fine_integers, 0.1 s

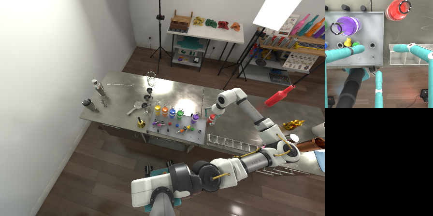R 379 -467 239, -1 -1 -100, -82 -57 2, 66, tips 0 -39 199, 34 20 200, -34 20 200. Base. Camera 38 -25 1142, 49 -8 -87, -17 -98 -1
37944,-46721,23931,27712,-14473,-100,6613,0,-3926,19913,3442,2013,19958,-3393,1976,19963,0,0,0

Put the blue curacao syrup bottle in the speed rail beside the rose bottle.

41991,-40924,23985,27780,-14495,-79,6645,0,-3947,19915,3435,2038,19961,-3405,2007,19968,2,-6,0
